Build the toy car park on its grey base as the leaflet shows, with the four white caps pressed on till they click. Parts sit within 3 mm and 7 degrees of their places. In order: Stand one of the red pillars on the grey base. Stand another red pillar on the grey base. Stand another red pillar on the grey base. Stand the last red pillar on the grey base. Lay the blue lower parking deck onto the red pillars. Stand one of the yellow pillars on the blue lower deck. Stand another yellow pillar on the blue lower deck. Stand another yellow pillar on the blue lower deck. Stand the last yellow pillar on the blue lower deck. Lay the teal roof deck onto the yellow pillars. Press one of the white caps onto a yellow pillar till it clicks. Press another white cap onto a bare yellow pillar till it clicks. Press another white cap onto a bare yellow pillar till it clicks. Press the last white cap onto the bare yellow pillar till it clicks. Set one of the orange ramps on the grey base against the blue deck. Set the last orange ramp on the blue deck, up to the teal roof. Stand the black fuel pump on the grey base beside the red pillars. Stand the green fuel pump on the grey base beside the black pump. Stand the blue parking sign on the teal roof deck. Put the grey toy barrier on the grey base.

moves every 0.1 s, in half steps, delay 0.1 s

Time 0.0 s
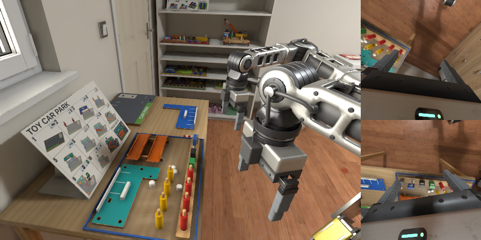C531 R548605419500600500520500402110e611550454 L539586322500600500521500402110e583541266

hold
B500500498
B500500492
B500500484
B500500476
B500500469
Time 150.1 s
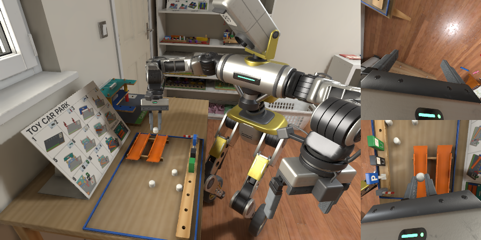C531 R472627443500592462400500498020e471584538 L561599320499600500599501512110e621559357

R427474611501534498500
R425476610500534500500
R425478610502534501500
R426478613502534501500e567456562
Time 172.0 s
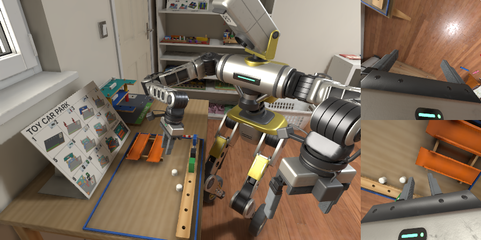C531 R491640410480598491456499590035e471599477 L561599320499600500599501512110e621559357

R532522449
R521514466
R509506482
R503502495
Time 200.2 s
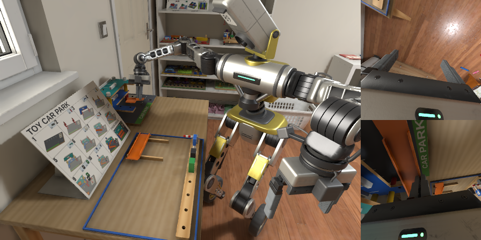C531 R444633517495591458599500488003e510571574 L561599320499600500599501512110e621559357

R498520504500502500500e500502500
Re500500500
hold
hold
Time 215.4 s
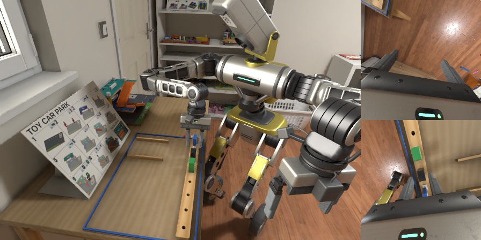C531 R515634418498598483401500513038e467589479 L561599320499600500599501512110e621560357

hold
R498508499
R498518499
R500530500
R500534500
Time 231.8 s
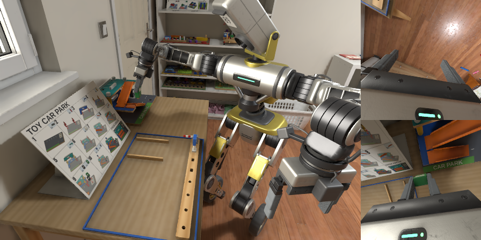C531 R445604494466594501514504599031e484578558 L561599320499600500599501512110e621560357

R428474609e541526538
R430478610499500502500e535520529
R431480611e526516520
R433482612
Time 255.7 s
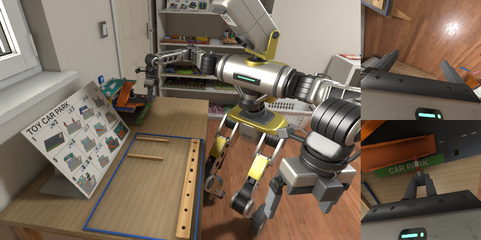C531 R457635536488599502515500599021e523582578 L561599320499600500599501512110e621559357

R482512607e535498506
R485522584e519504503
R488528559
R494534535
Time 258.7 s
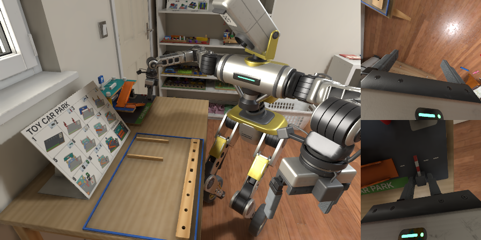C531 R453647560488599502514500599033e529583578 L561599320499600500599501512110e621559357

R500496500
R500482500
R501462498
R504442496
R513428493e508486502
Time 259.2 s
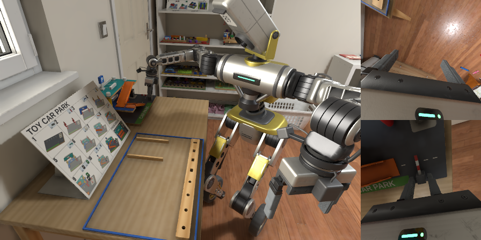C531 R453642560488599502513500599033e529581579 L561599320499600500599501512110e621559357

R525416486e519490503
R536418478
R545434473
R545458473
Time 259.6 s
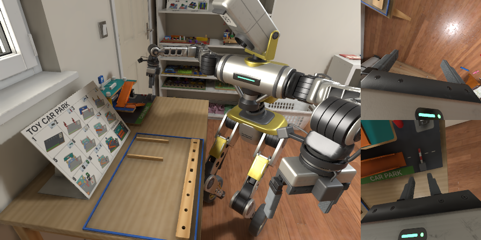C531 R459625557488599502514500599033e534578579 L561599320499600500599501512110e621559357

R535474479
R522486487
R510496494
R504500497
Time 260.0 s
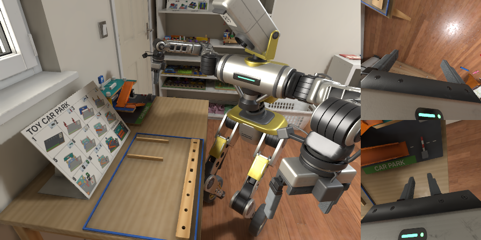C531 R466620552488599502514500599033e538577579 L561599320499600500599501512110e621559357

hold
hold
hold
hold
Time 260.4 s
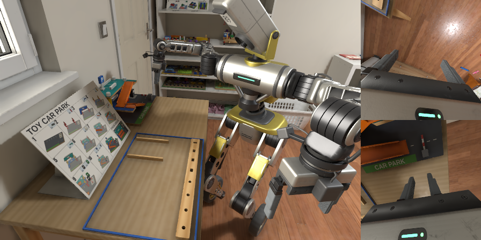C531 R466620552488599502514500599033e538577579 L561599320499600500599501512110e621559357

hold
hold
hold
hold
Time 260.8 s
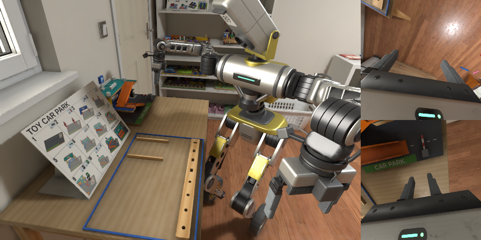C531 R466620552488599502514500599033e538577579 L561599320499600500599501512110e621559357

done
